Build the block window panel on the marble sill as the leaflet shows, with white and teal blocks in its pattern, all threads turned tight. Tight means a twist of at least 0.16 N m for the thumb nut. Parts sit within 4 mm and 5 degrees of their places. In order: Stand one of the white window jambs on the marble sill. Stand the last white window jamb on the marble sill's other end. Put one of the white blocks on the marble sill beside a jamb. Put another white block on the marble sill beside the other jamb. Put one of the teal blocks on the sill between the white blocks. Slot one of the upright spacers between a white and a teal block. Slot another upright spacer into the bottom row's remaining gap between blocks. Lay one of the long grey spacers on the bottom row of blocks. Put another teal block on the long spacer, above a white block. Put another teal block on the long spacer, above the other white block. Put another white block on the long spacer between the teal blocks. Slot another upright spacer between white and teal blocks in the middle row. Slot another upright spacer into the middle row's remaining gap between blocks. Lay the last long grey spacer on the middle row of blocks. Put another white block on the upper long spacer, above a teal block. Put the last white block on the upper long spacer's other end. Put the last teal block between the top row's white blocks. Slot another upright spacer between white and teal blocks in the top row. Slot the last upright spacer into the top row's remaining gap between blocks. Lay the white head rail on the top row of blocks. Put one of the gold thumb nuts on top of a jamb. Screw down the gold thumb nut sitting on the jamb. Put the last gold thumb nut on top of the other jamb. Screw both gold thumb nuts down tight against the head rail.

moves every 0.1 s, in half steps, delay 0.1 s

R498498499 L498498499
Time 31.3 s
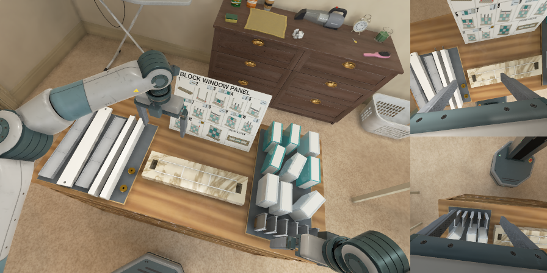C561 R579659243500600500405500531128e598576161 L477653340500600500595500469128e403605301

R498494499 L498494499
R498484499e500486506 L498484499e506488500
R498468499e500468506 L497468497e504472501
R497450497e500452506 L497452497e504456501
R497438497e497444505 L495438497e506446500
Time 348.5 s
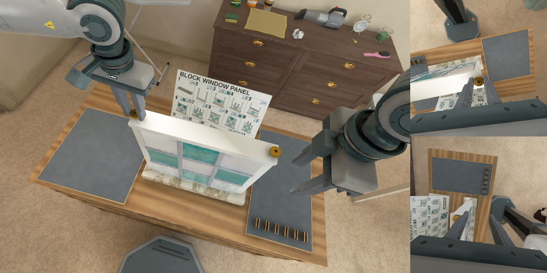C561 R559601278500600501471501404060e610536212 L462614326499600500409499541029e379543308

R511486431 L499498498500632500500
R505490449 L499498498500628500500e501532518
R502494468 L499498498498628501500e502524514
L498498499498632501500
L499498496498634501500
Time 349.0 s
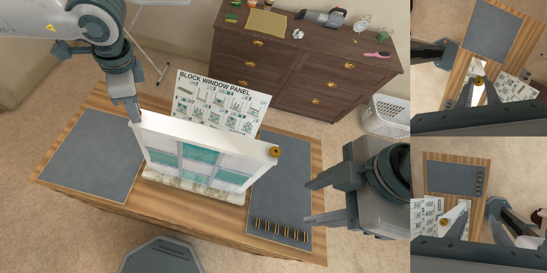C561 R561599266500600500471500404060e616541201 L462614326500600501483499599029e378551312

L499498496498636501500e502538522
L499498496498636501500
L499498496500636500500
R499498496 L499498496500636500500e505538519
L499498496500636500500
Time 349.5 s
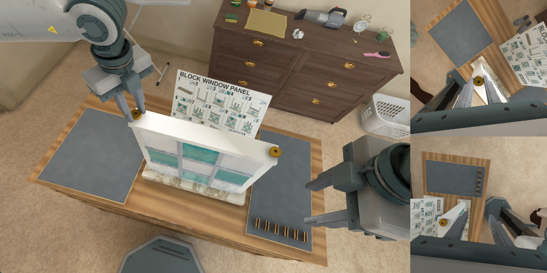C561 R561599266500600500471500404060e616541201 L462614326500600501575500566029e379558317

L497498497499638502500e508532516
L498500499500636500500
L498500499500638500500
L498500499500634500500e510534516
L498500499500600500500
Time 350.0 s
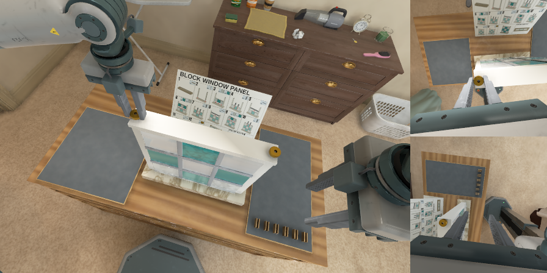C561 R562599266500600500471500404060e616541201 L462614326500600500596500471029e380566320

L497500497500558500500
hold
hold
hold
L498500499500522500500e501486496
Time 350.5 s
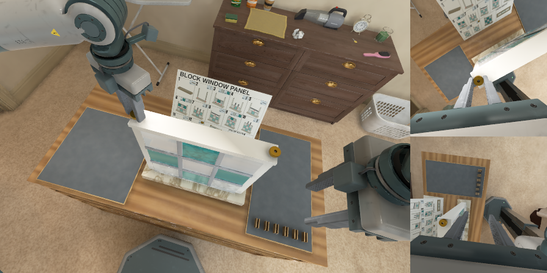C561 R562599266500600500471500404060e616541201 L462614326500600500580500440029e380569322

L498500499500542500500e500484494
L498498499500540500500
L497498497500524500500
L498498499500510500504
hold
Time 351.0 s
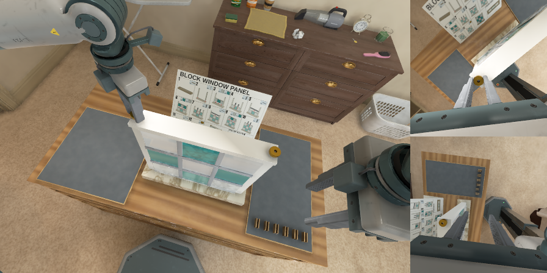C561 R562599266500600500471500404060e616542201 L462614326500600500567500426029e380567321

hold
hold
hold
L499498498500456500510
L499498498502410499500e500478492
L499498496502374499500
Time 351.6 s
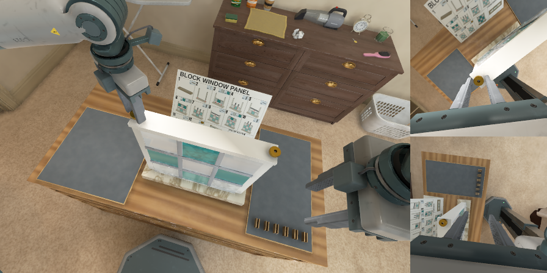C561 R561599266500600500471500404060e616542201 L462614326500600500575500434039e380567321

L497498497502366499500e496464485
L497498497500364500500
L498498499500364500500e497462482
L498498499499364498500
L498498499499364498500
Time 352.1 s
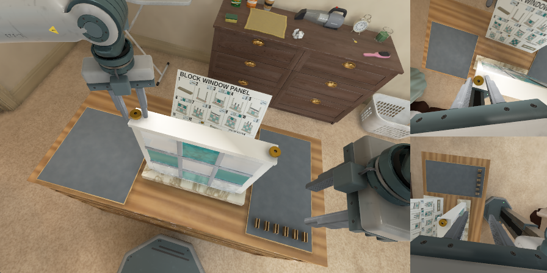C561 R561599266500600500471500404060e616541201 L462614326499600500596501527039e379559317

L498498499499364498500e499466482
L499498496500362500500
L498498499502362499500
L499498496502364499500e503462479
L498498499502364499500
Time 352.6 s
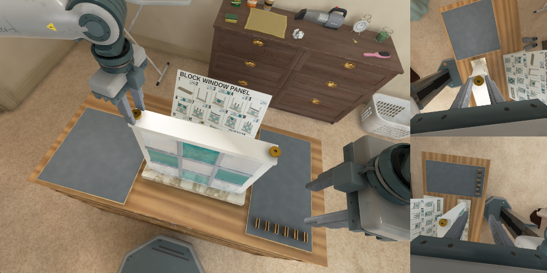C561 R561599266500600500471500404060e616541201 L462614326500600500526500597039e378551313

L498498499500364500500e506456476
L498498499500364500500
L499498498502372499500
L499498496502408499500
hold
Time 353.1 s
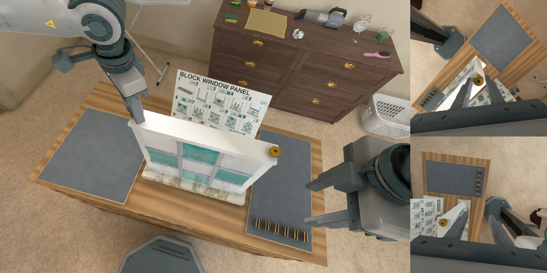C561 R562599266500600500471500404060e616541201 L462614326499600500433499575039e379542308

hold
hold
hold
L498500499500542500483e500512508
L498500499500582500500
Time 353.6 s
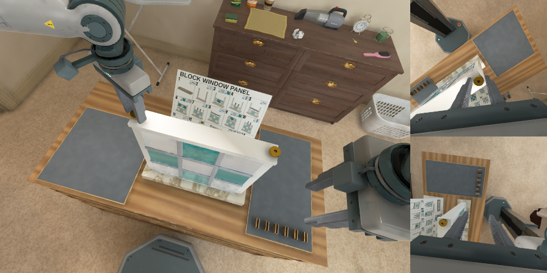C561 R561599266500600500471500404060e616541201 L462614326499600500425499566038e380540307

L498500499500614500500
L498500499500622500500e497542526
L498500499500624500500
L498500499500626500500
L498500499500626500500e502538524
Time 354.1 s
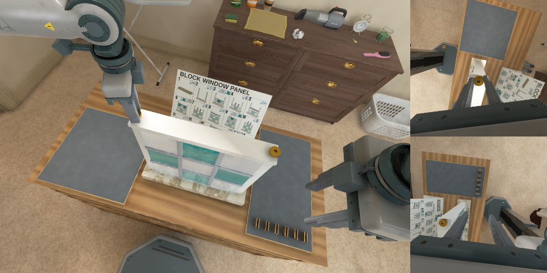C561 R562599266500600500471500404060e616542201 L462614326500600500498500600030e378547310

L498500499500626500500
L498498499500624500504
L498500499500624500500e503534520
L498500499500624500500
L498500499502624499500
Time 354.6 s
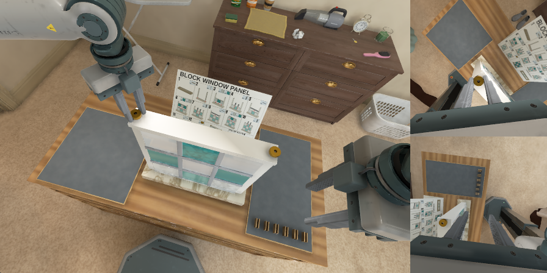C561 R562599266500600500471500404060e616541201 L462614326500600500579500562029e378556315

L497500497500626500500e507534517
L497500497500626500500
L498498499500624500500
L497498497502618499500e504532515
L497498497502584499500
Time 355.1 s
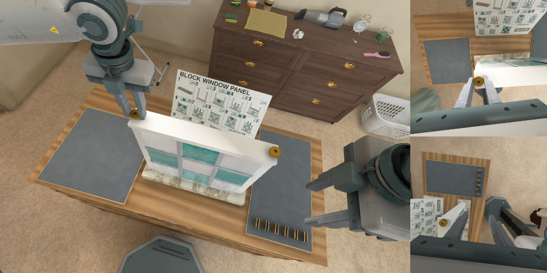C561 R562599266500600500471500404060e616542201 L462614326500600500596500474029e379562319

hold
L496500499
hold
hold
L498500499500524500500
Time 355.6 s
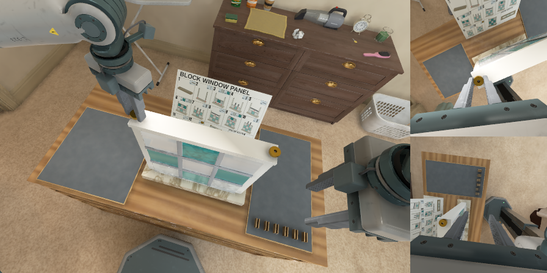C561 R562599266500600500471500404060e616541201 L462614326500600500586500448029e379565320

L498500499500544500500
L498500499500542500500
hold
hold
hold
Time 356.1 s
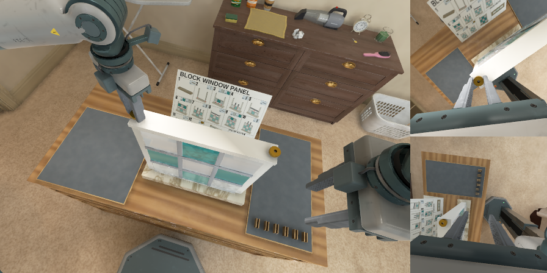C561 R562599266500600500471500404060e616541201 L462614326500600500573500432029e379567321

hold
L495500497500518500500
L496500499500532500500e503506503
L496500499500532500500
hold
hold
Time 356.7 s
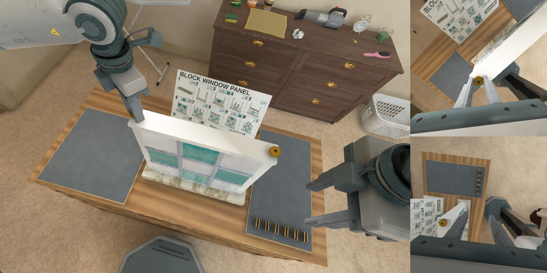C561 R562599266500600500471500404060e616541201 L462614326501600500563500422029e379567321

hold
L496498499500502500531
hold
hold
L499498496
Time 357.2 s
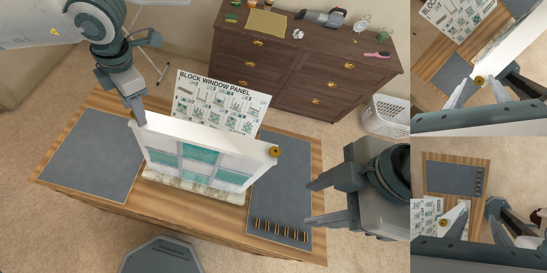C561 R562599266500600500471500404060e616541201 L462614326501600500562500421060e379568321

L499496496
L499482496
L497464495
L485448481e494466485
L470444465e475448469
L449452439e452450459
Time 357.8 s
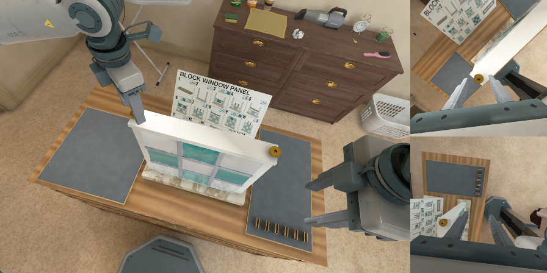C561 R562599266500600500471500404060e616541201 L461610325500600500561500421060e380565320

L433464420e439466458
L424474410e434484462
L424478410e434490462
L433482419e443492464
L442484429
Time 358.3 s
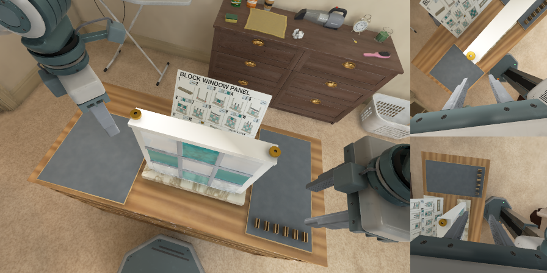C561 R561599266500600500471500404060e616541201 L449602310501600501561500421060e366557311

L456486443
L466488459
L481494476
hold
hold
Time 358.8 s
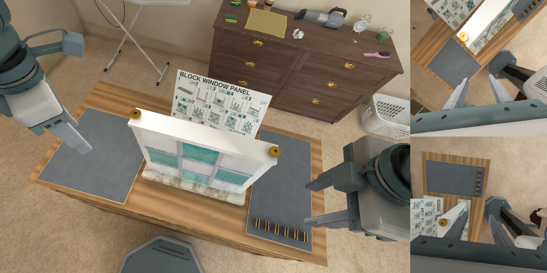C561 R561599266500600500471500404060e616541201 L440599299501600500561500421060e358557305

hold
hold
hold
hold
hold
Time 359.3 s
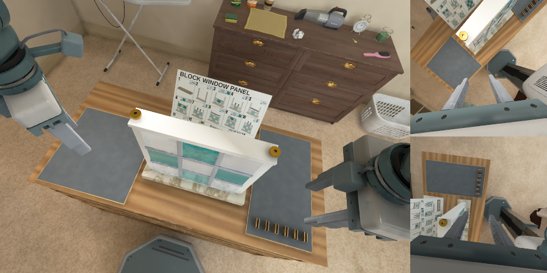C561 R561599266500600500471500404060e616541201 L439599299500600500561500421060e358557305

hold
hold
hold
hold
hold
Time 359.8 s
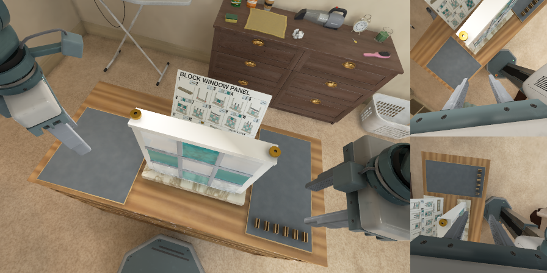C561 R561599266500600500471500404060e616541201 L439599299500600500561500421060e358557305

done
